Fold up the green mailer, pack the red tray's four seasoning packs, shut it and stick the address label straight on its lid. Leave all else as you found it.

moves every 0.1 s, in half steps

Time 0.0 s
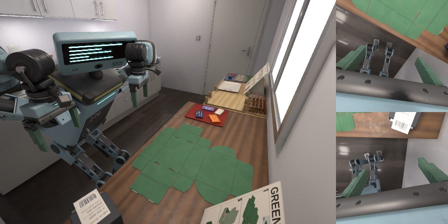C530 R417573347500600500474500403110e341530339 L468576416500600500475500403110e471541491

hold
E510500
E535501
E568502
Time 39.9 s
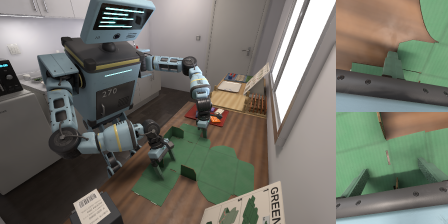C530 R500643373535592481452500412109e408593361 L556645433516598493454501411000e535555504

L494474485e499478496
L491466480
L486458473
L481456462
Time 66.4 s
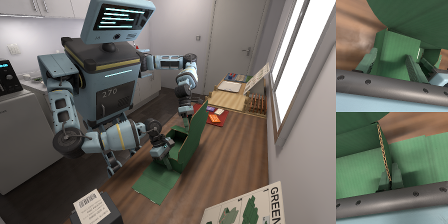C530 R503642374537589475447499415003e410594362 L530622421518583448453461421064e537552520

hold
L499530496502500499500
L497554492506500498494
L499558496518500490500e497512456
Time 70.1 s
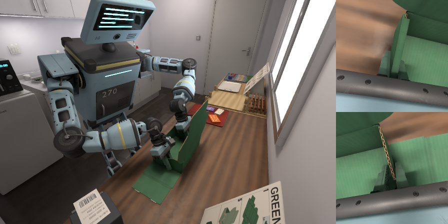C530 R503640374536590475447497415016e411594362 L532643424536591479449501414009e534557501

R502414496505502504500
R497400492506500508500
R485408481507500510500
R455446448513500515500
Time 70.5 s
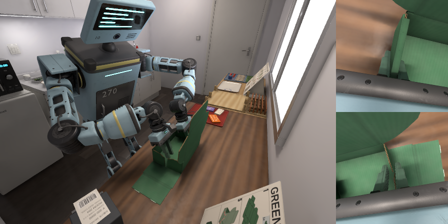C530 R500619371531593479447499415016e413584358 L532643424536591479448501414009e534557500

R426492420516500520484
R418528406514500520500e430492465
R424550404509500516500e430498473
R432564404505500514500e436506481
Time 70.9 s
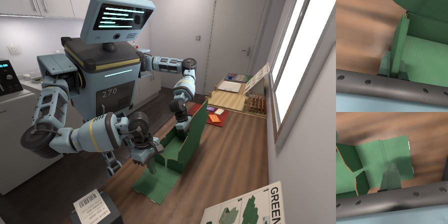C530 R482625351519597488447499415000e398581351 L532643424536591479448501414009e534557501

R442570411502500511500e449510489
R459570436503500508500
R477564463
R490560485
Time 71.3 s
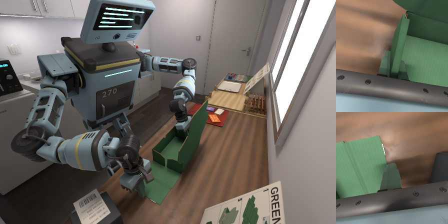C530 R474640339514598489447499415000e390585350 L532643424536591479448501414009e534557501

R497552495
R502530499
hold
R502512499
hold
R503510501
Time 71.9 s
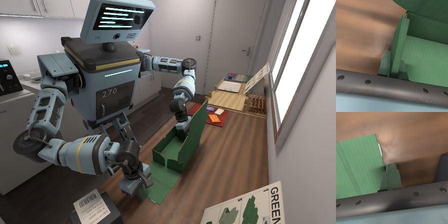C530 R474644339515598489447498415000e390587351 L532643424536591479448501414009e534557500

R509508506
R516504513
R517502515
R512500511
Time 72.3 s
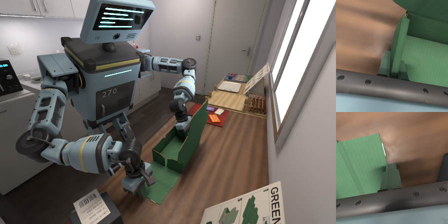C530 R475644340513598488447497415000e391587351 L532643424536591479448501414009e534557501

R510492508502500499500
R511482509
R513470513
R514466517
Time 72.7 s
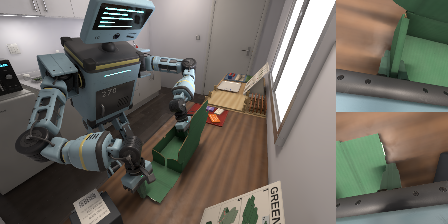C530 R475640340513598488447496415000e392586351 L532643424536591479449501414009e534557501

R516464520
R517466522
R520470525
R520476525
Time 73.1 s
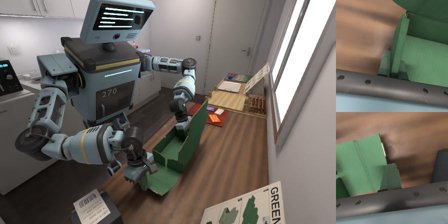C530 R477632343513598488447496415000e394584351 L532643424536591479449501414009e534557501

R512486511
R501498494
R491524477e483500497
R487548470e480508499
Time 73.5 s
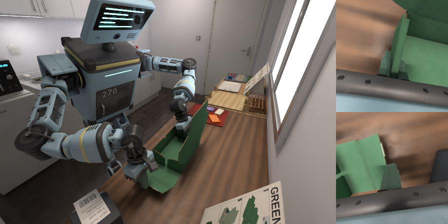C530 R477632342513598489447497415000e393583350 L532643424536591479449501414009e534557500

R489562476 L503516501
R493562486
R497538495
R499514498
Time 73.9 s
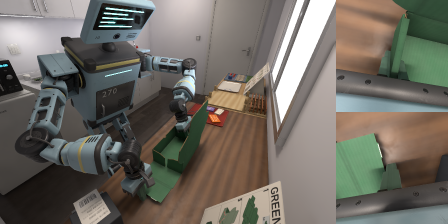C530 R475644339514598489447498415000e391587351 L532643424536591479449501414009e534557501

hold
hold
R508502504503500501500
R512502511506500498500
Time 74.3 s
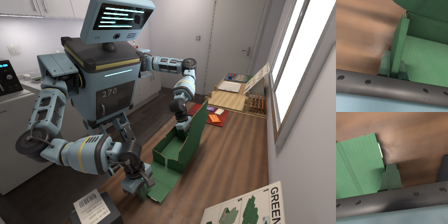C530 R476644340514599490447499415000e391587351 L532643424536591479449501414009e534557501

R513496513510498493500
R511484509516498489500
R512462514527500479500
R515442519532502473500
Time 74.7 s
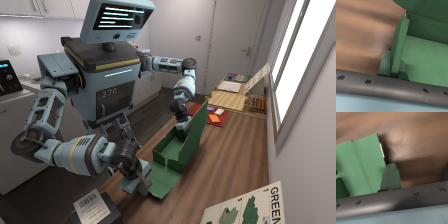C530 R477637342526596505448518416000e388587351 L532643424536591479449501414009e534557501

R519430524530502472500
R522428529524504474500
R521434527514504478500e480488492
R520442525506504484540
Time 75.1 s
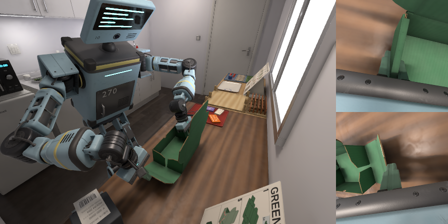C530 R481622348543589518452539421000e383585349 L532643424536591479449501414009e534557501

R524450527501506487540
R531458535497506488540
R540470541495504489540
R546480546493504490534
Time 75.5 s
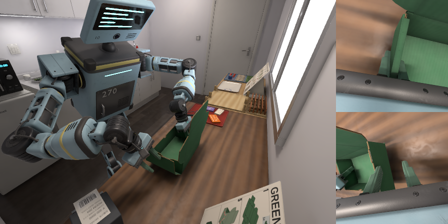C530 R488613356551585513452541422052e384584349 L532643424536591479449501414009e534557501

R553488556494506492500
R560494566494504492500
R559508569497502495500
R555524566e555514523
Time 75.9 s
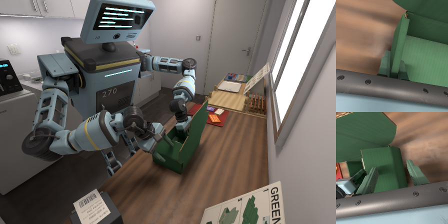C530 R500613371555583509452540422064e395587353 L532643424536591479449501414009e534557500

R541538552
R528544537497500499500
R514532520
hold
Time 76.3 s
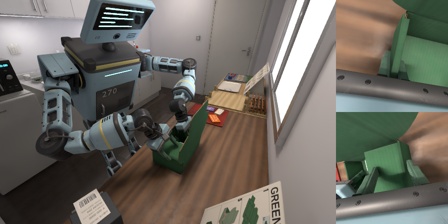C530 R505620378555583508452539422064e402591357 L532643424536591479449501414009e534557501

hold
R502530503498498504500
R503556505495498506495
R503560501485500510500
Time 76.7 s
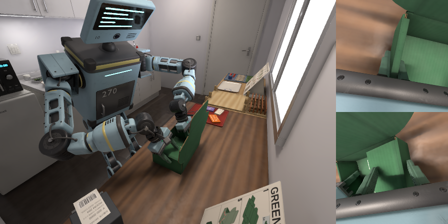C530 R505627378553585506452536420060e402593358 L532643424536591479449501414009e534557500

R501546497474500515483
R498540494469500519500
R498540497469498519484
R496534491470500520500
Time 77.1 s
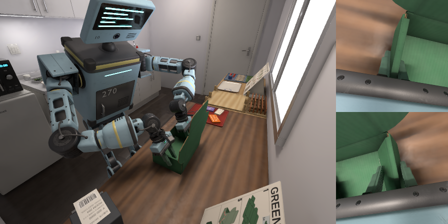C530 R504634376541590484448509415034e408592361 L532643424536591479449501414009e534557500

R497526492475500517490e530488508
R498516489485500510490
R498504489495498503490
R497498488499500503490
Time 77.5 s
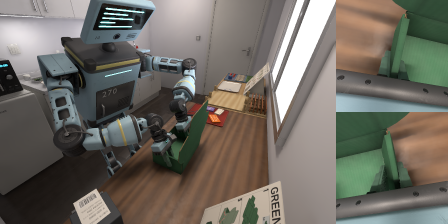C530 R504636375536590477449499414024e412590361 L532643424536591479449501414009e534557501

R495492486499500503490
R495488486497500502490
R496488491495500503490
R498492494495500503491
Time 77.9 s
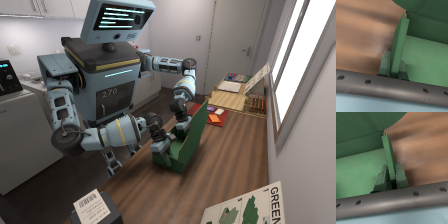C530 R503634374536591477448498414015e411590361 L532643424535591478448499414009e534557501

R501496494497500502492
R502496496498500501493 L502516503505498494500
R502496499498500501495
R503496501498500501495
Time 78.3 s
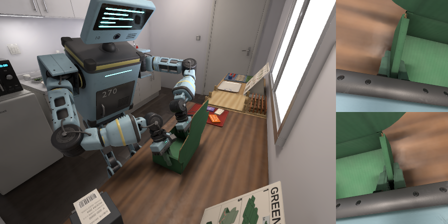C530 R502634373535591476448498414009e411589360 L532643424535591478448499414009e534557501

R503498501498500501495
R500498500500500500497
L502516503
R501502502
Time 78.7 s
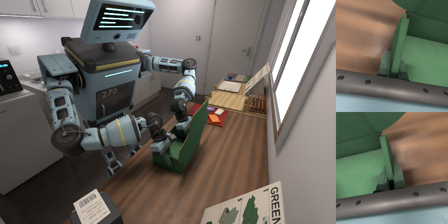C530 R503634373535591476448498414009e411589360 L532643424535591478449499414009e534557501

R500514500
R500528500500500500507
R500538500
R498544501
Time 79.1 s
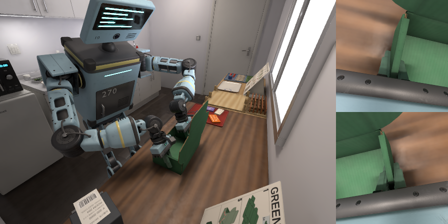C530 R503638373536590477448498414010e411591361 L532643424536591479449501414009e534557500

R498544501
R499540503
R499534503
hold
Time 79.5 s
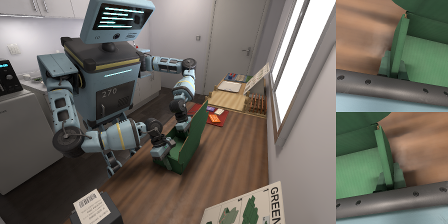C530 R503641373536591477449499414010e411593362 L532643424536591479449501414009e534557500

hold
R502510499497500502516 L503508501502500496517e498496489
R503500498 L502500499
R503496498497502499500 L502498499
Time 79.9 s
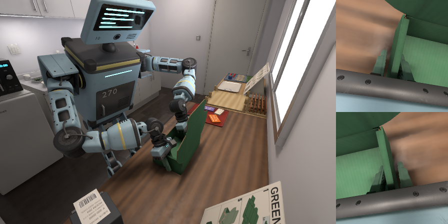C530 R503641373535591477449498414026e411593362 L533642424536591480449502414026e534556500

R502494499 L502494499
R498472501 L501472504
R498440501e507468488 L500440507503500501500
R498414501505500507500 L500408510509500516500
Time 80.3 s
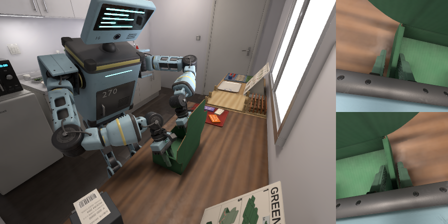C530 R503631373535591476448497415026e412589360 L533633425535592482449503414026e534552501

R493406497509500513500 L500394517513504530540
R475424478511500512500 L510422554513532525540e512456584
R457448455510500510500 L521456595505564514540e513476632
R444466439508500512500 L540482615500570507533e505498656
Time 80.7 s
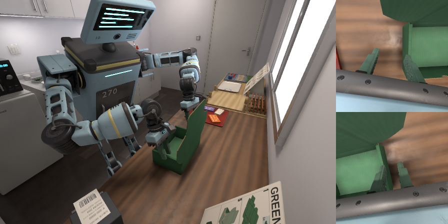C530 R496616367527595483448499414026e411581356 L536617439516597480425499434063e536542519

R436474432508500512500 L560500619497562502500e492516651
R448486446506500508500 L581514614496552501500e482528636
R476496475 L600522606496542501500e475528612
R497500495 L611526606496538498500e473526589
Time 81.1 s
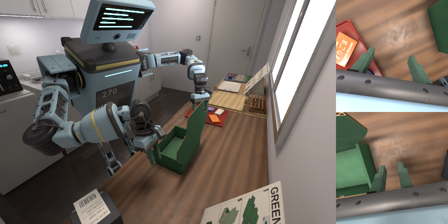C530 R487612358523596486449500414026e402578351 L556620465508596472406498466074e533547549

L614526606495536496500e476520565
L608530605496536498500
L612522600495536496500
L587522581496528498500
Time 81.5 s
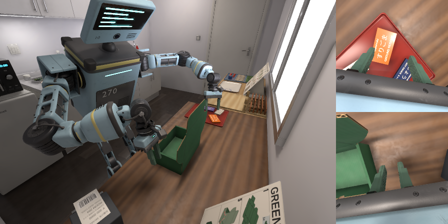C530 R487613358522596486449500414026e402577351 L580626488502595468400499491074e529552559

L542510539498514497500
hold
hold
L499500498
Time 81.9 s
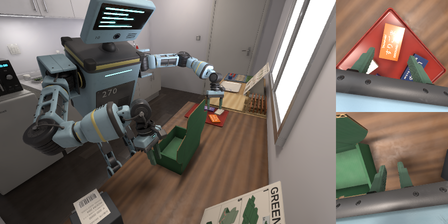C530 R487613358522596486449500414026e402577351 L583626490502595467400500495074e529554560

hold
hold
R498500501
L498500501
R498502501
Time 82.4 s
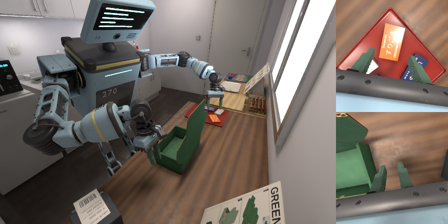C530 R487613358522596486449500414026e402577351 L583627491502595467400500495074e529554560

hold
hold
R500500500 L503528493500500500497
L505554489
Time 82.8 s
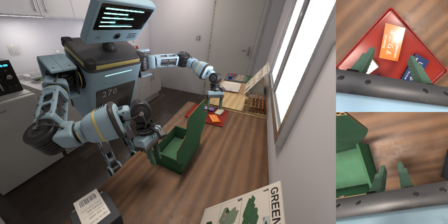C530 R487613358522596486449500414026e402578351 L583629490502595467400501495074e529554559

L505562489e514514471
L504552488
L504542488
L501534487
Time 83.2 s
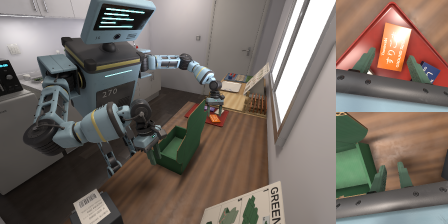C530 R487613358522597486449500414026e402578351 L584641487502595467400500495071e531558553

L500518493
L499506498
hold
L500500500500500500460
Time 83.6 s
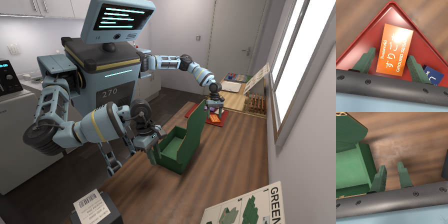C530 R487613358522596486449500414026e402578351 L584643486502595467400500495071e532559552

L500500500500500500460
L500500500500500500460
L500500500500500500490
L500500500500500500490
L500500500500500500490
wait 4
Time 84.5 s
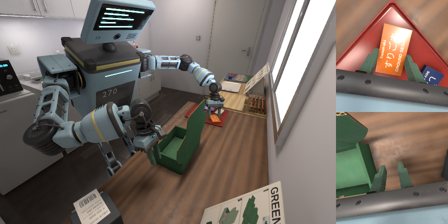C530 R487613358522597486449500414026e402578351 L584643486502595467400500495056e532559552

L495456496
L487416487501496502500
L458422463504480502500
L430452441505464504500e500466500
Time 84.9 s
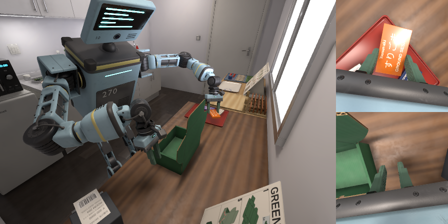C530 R487613358522596486449500414026e402578351 L577629481504595469401500485056e531554556

L417466428507458503500
L412470425508456504500
L409474424506454505500
L407472421506452505500e517470437
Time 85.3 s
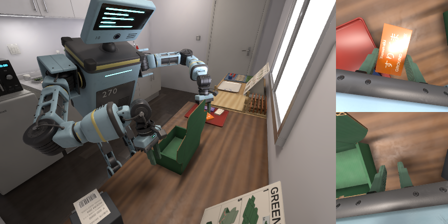C530 R487613358522597486449500414026e402578351 L558623464511597476412498453056e533548550

L403470416508452504500e518464417
L403472409508452504500e516468397
L405478400505454504500e510472379
L413488397503466501500e502480375
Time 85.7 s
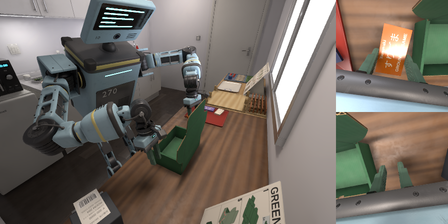C530 R487613358522596486449500414026e402578351 L536617442515598485433499426056e536541527

L422494396502480499500e492488375
L429502396500486500500e483496380
L433498391497488499500e472500378
L433504391499488498500e463508380
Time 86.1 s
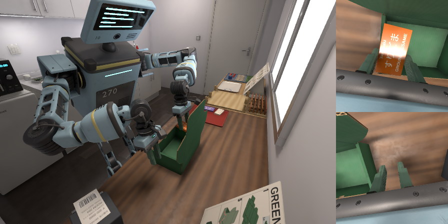C530 R487613358522597486449500414026e402578351 L521617419517598488442500419056e532539499

L434504393499488498500e454510384
L437514398498488497500e448518392
L446524406497490495500e446522406
L468552439495494493500
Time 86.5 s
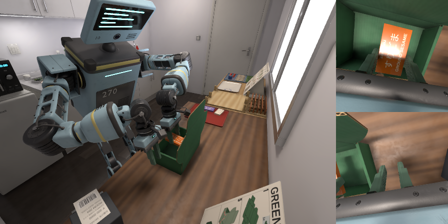C530 R487613358522596486449500414026e402578351 L507621397520597488449500414056e521543475

L495578475493498490500
L508590494492500488500
L509584499492502488500e492542488
L504564499e492532488
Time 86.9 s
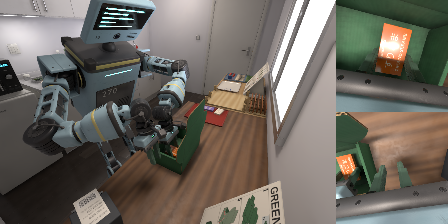C530 R487613358522596486449500414026e402578351 L508640395528595484449500414056e517553469

L502540499e496522498
L501522502e499514498
hold
hold
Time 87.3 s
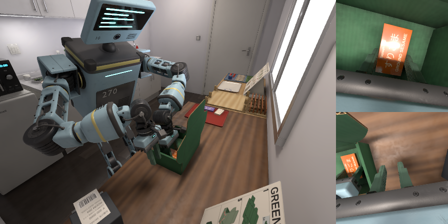C530 R487613358522597486449500414026e402578351 L508643395528595483449499414056e517556469

L501504502
L501504502502500499512
hold
hold
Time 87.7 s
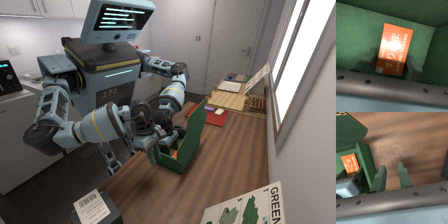C530 R487613358522597486449500414026e402578351 L508644395528595484449500414068e517556469

hold
L501494502500500500500
L501452502503500505500
L499404503507500510496
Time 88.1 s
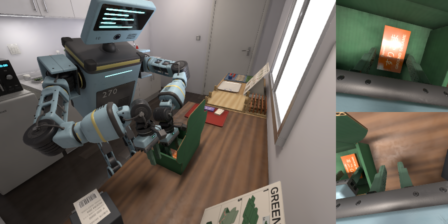C530 R487613358522597486449500414026e402578351 L508637395526595485449500414068e518554470

L506386515506502513500e520436530
L517396535506504513500e528436548
L541432574506510508500e547454582
L565472613503516505500e561474618
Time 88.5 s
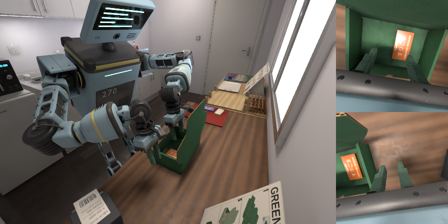C530 R487613358523596486449500414026e402577351 L515618407518598487444500417064e524541481

L579494633501518504500e562488644
L579496637501520504500e547492647
L577496634501520502500e531496648
L574498633501520502500e517504653
